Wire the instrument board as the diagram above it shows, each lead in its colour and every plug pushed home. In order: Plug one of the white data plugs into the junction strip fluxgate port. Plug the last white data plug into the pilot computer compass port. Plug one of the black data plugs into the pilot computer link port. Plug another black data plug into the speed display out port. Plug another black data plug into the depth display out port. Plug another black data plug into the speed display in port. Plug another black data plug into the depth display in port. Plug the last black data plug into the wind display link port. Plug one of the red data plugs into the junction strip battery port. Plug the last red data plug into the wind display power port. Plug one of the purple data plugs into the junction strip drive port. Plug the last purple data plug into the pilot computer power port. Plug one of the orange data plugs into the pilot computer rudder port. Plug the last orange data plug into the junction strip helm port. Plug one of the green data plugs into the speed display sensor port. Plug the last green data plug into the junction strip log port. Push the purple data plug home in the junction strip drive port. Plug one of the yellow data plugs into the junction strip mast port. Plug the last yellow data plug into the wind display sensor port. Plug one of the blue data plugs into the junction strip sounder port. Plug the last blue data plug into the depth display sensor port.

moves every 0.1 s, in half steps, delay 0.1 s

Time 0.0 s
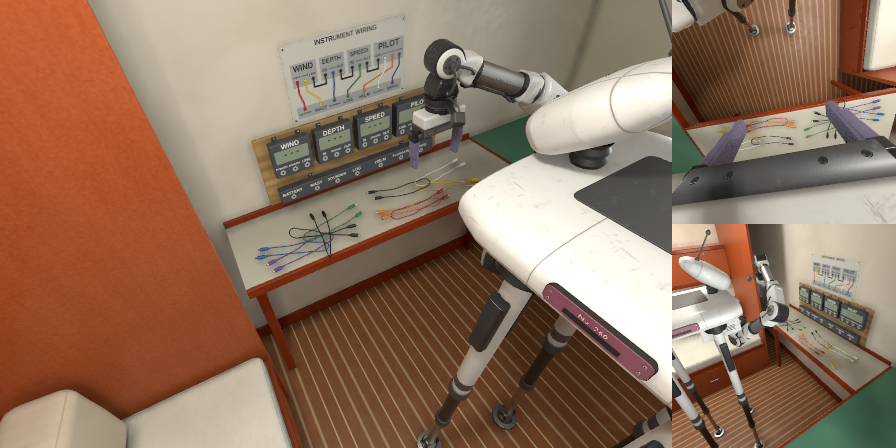C543 R546625433500600501411501454110e623611447

hold
B505501499
B518505495
B533509491
B542512489
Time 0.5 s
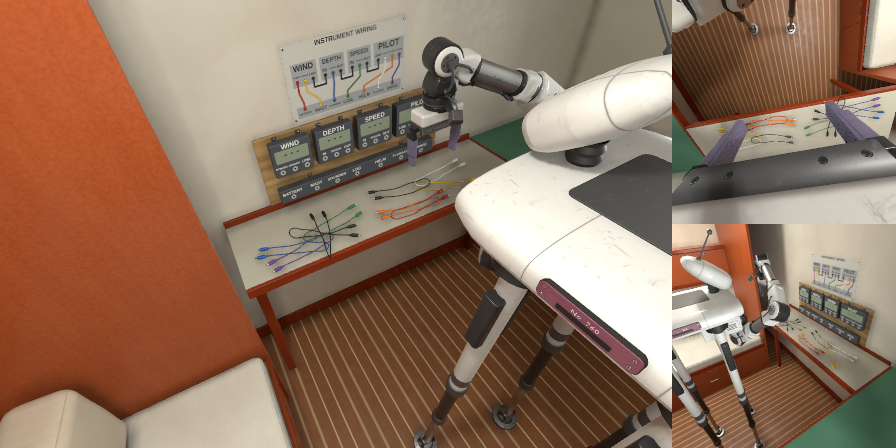C543 R544625437500600501411500455110e622611449

B540511490
B529508493
hold
hold
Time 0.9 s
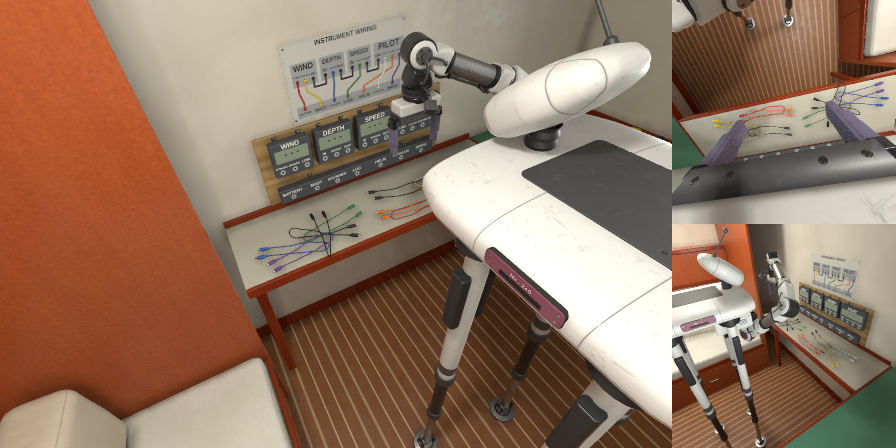C543 R536626451501600500410501457110e614611461

hold
hold
hold
hold
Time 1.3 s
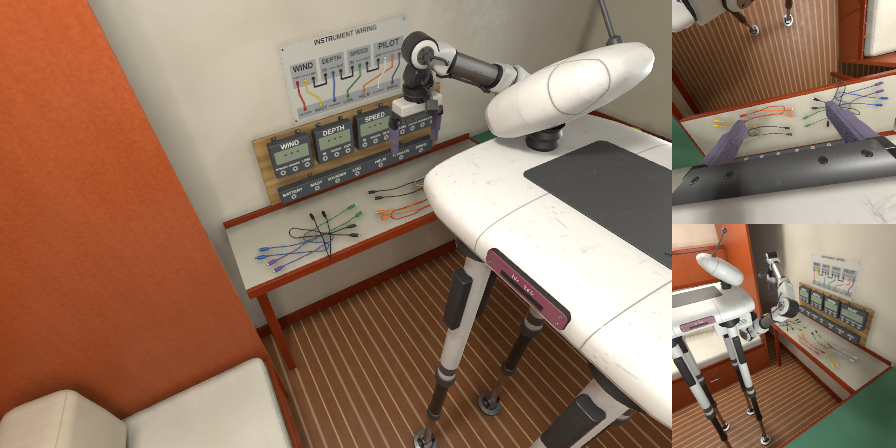C543 R536625450500600501410501457110e614611461

hold
hold
hold
E497493
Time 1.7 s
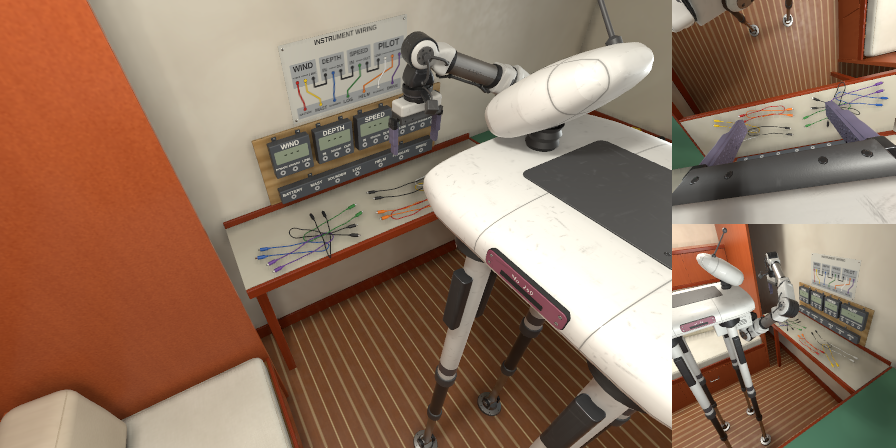C543 R536625450500600501410501457110e614611461

E491480
E486470
E487473
hold
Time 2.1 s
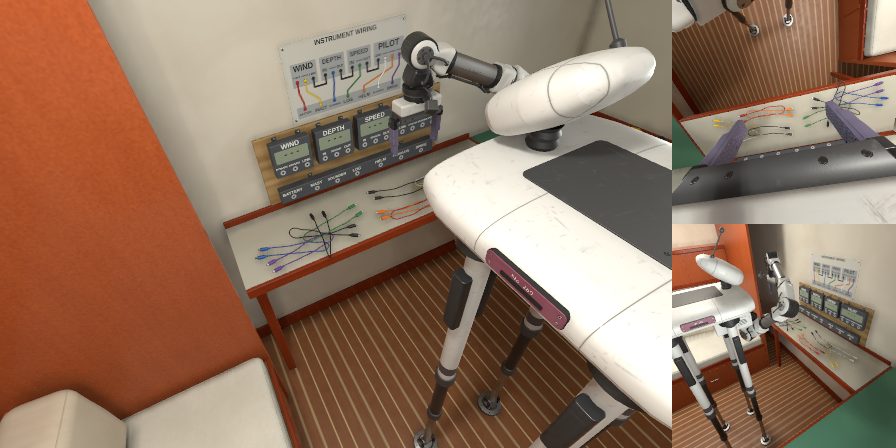C543 R536625450500600501410501457110e614611461

hold
hold
hold
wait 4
R497504496495502502500
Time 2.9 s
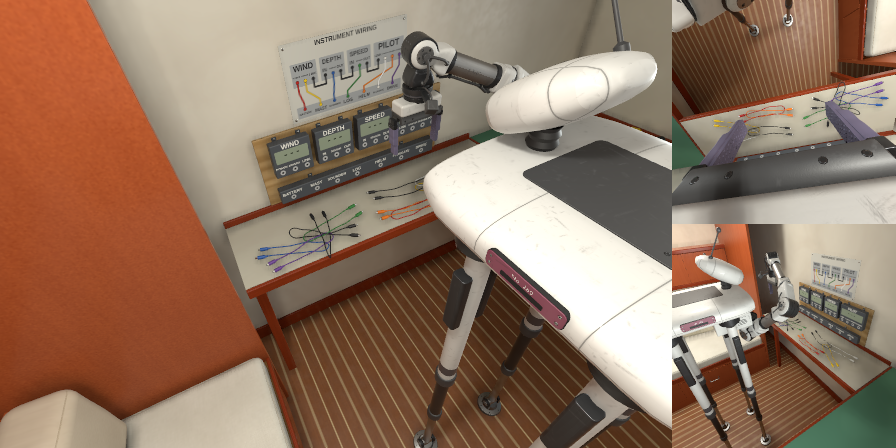C543 R536625450500600501410501457110e614611461

R492508489489502504500e507504499
R488512483483504508500e511504496
R485512475478508510500e513506495
R480514471472510513500e517510497
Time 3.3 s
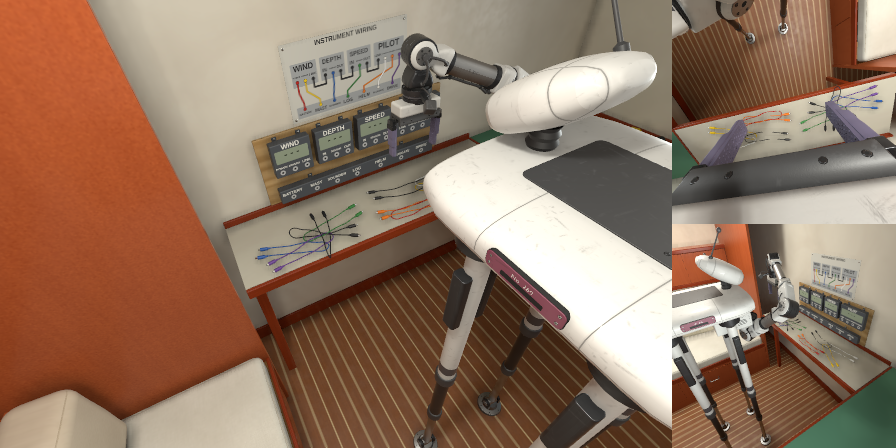C543 R535627448497600494409495459110e615612461

R474512466465514514500e520512496
R470508460458518518500e523514493
R465500457451522519500e528518493
R460490457444528520500e531520490
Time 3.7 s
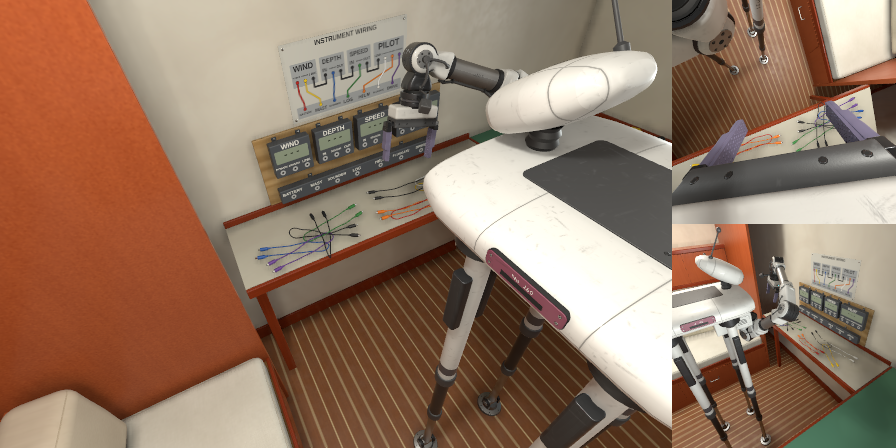C543 R530629441485594470407477472110e619614460

R455478464439534522500e535522487
R451462473433540521500e537524487
R449448487426544521500e538524485
R447436508420550520500e540528481
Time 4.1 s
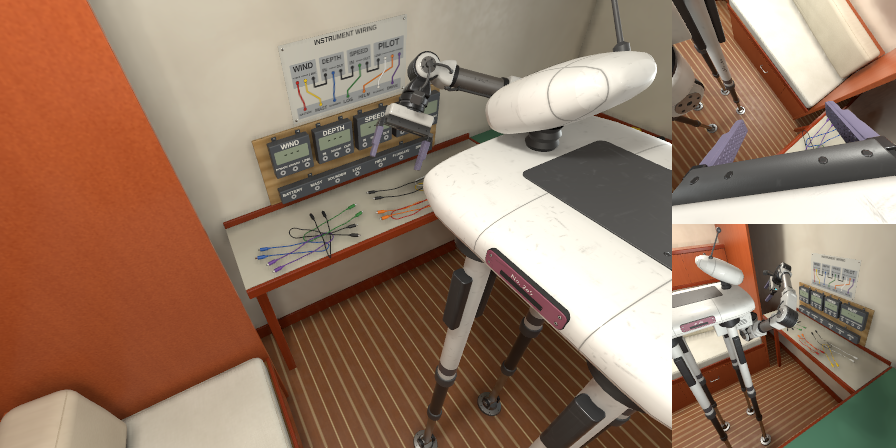C543 R520625433461570440410458509110e626619457

R447426537414558519500e543530478
R453422571408562517500e545532475
R463428607403566514500e545532470
R476444641397568512500e546534468
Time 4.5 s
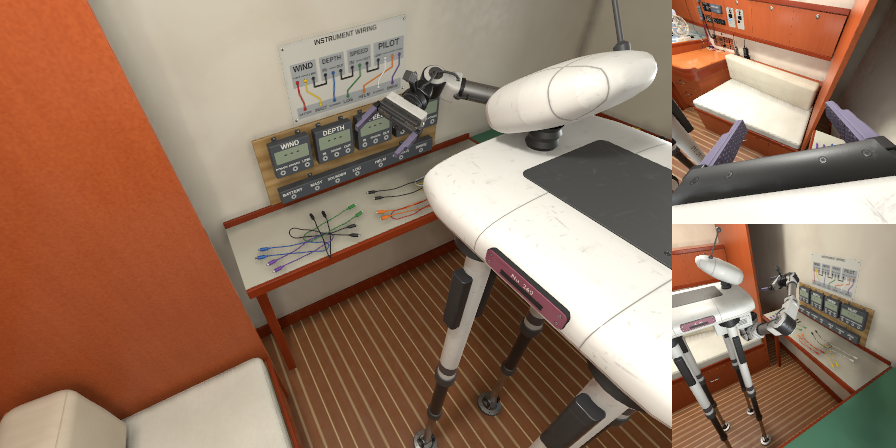C543 R509610440428522434431471566110e634624453

R495468670394570510500e545536466
R518498692388570507500e545538461
R542536703386570504500e544538459
R565580701385568501500e541536455
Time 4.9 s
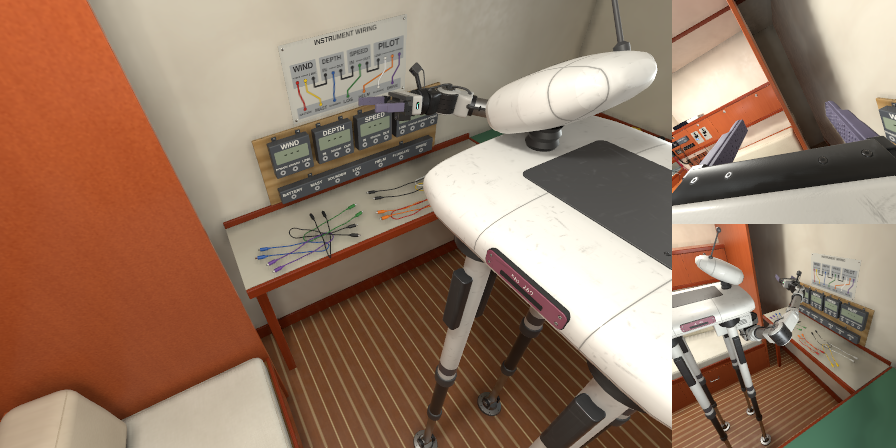C543 R508603474404480479473533591110e643631446

R583620685383566500500e539536454
R599656657381562499500e535538454
R612674623380558501500e532532451
R627664601383558505500e527522451
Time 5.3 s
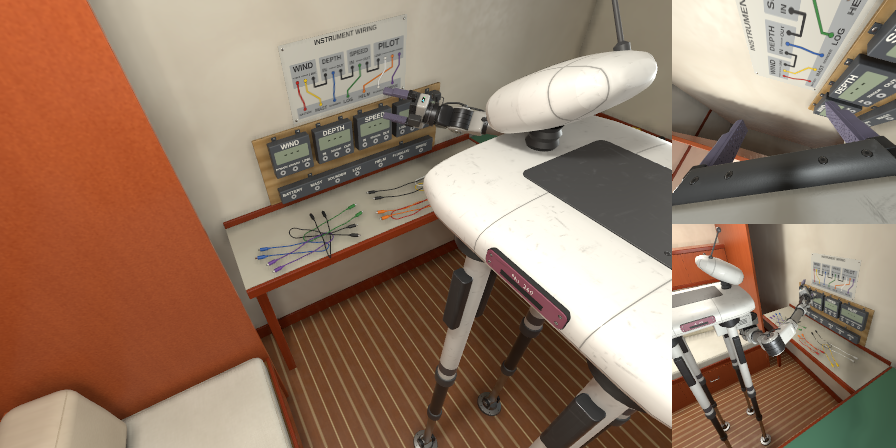C543 R524626512410489541506592538110e651638436

R640630588388560512500e519504456
R649602570397564518500e511492459
R650584548404566521500e508486460
R646572524412566523500e504482462
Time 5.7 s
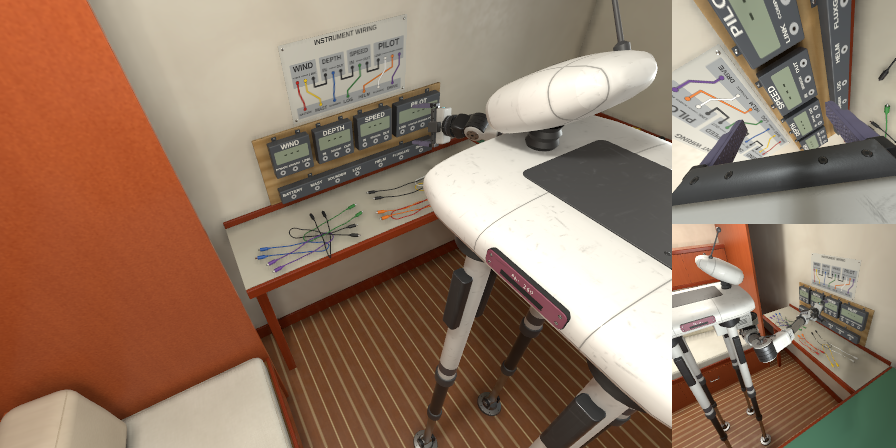C543 R553655531434530569495590456110e656641427

R642560507421564523500e504480464
R639548495431562521500e504482464
R631536484441560519500e501480465
R617526476448558517500e499480469
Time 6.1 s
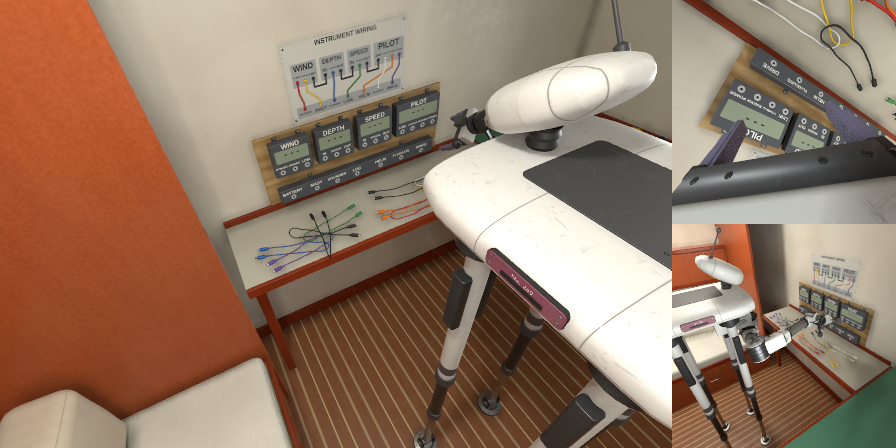C543 R583668534459562567453548426110e657638419

R603518469455554516500e498482471
R587512466460546514500e498486475
R571508467465540513500e499488479
R556506471473532510500e499490484
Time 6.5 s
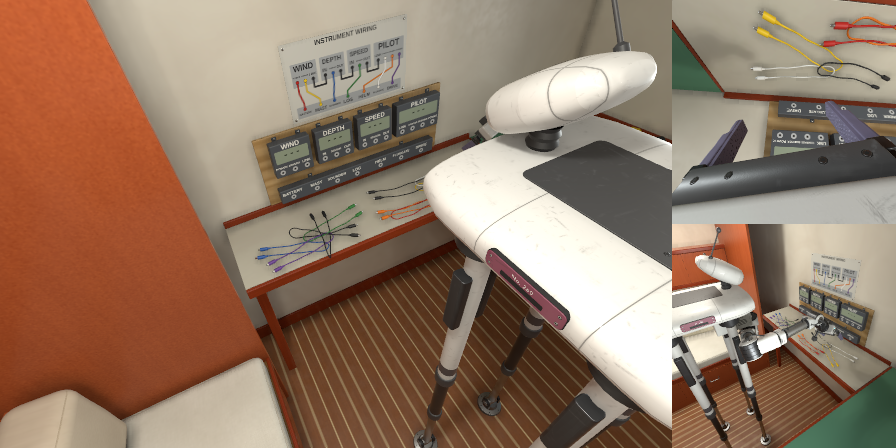C543 R606673527474579555422516440110e657635412

R543504474479526508500e500492487
R532502480484520506500e500496491
R519500487489512504500e498496495
hold
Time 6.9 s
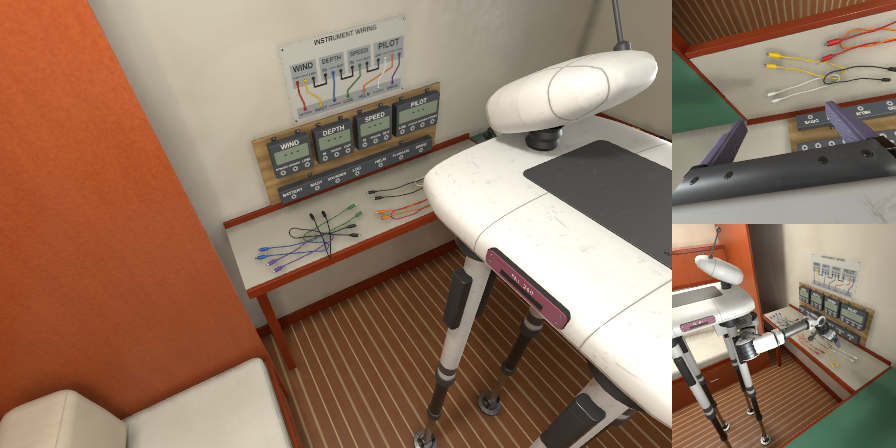C543 R615673522479586547410501456110e657634409

hold
hold
R491516520500518500460e501508522
R481532544500538500460e501518549
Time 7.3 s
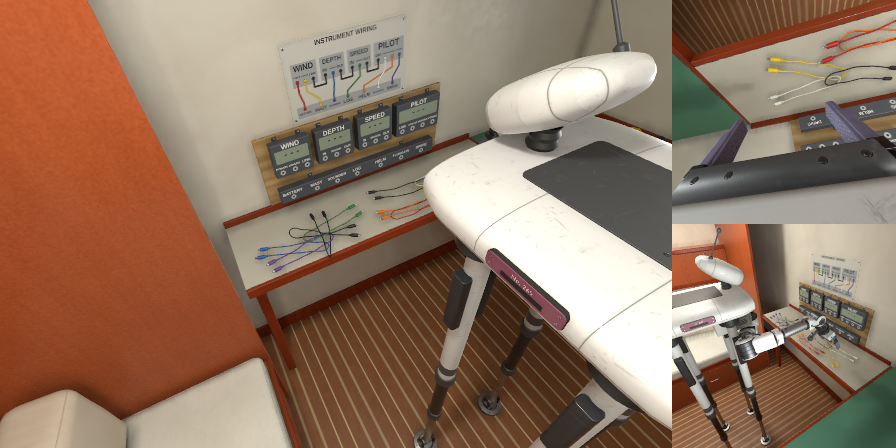C543 R616673521479587545409500458110e657633409

R470548568501554498460e492512578
R465556579501566498500e479508601
R463560584501570498460e465504618
R462560586501570498460e456516627
